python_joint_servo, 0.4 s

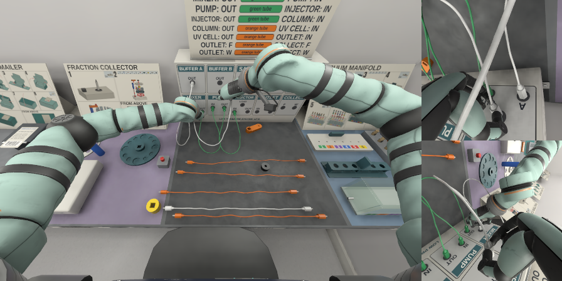R joints 81 54 -57 110 85 -70 -12, 546 -66 1098, 70 -13 -70, 0 98 -19, 4, tips 15 27 91, 15 49 92, 5 38 52. L joints 77 38 -75 86 49 -63 -40, 655 77 963, 94 26 -23, 0 67 75, 10, tips 14 -23 90, 14 -56 92, 6 -36 62. Torso joints 269. Base. Head 0 46. Camera 125 0 1389, 62 0 -79, 0 -100 0
right.servo_j([1.418, 0.944, -1.000, 1.926, 1.477, -1.227, -0.203])
right.gripper.move(0.004)
right.move_thumb(0.015, 0.027, 0.091)
right.move_index(0.015, 0.049, 0.092)
right.move_middle(0.005, 0.038, 0.052)
left.servo_j([1.340, 0.655, -1.312, 1.502, 0.857, -1.091, -0.704])
left.gripper.move(0.010)
left.move_thumb(0.014, -0.023, 0.090)
left.move_index(0.014, -0.056, 0.092)
left.move_middle(0.006, -0.036, 0.062)
torso.move(0.269)
base.move(0.000, 0.000, 0.000)
head.move(0.001, 0.802)

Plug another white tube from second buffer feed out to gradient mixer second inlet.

right.gripper.move(0.000)
right.move_thumb(0.016, 0.034, 0.087)
right.move_index(0.016, 0.042, 0.088)
left.servo_j([1.308, 0.680, -1.286, 1.541, 0.818, -1.049, -0.668])
left.move_thumb(0.015, -0.023, 0.090)
left.move_index(0.015, -0.056, 0.092)
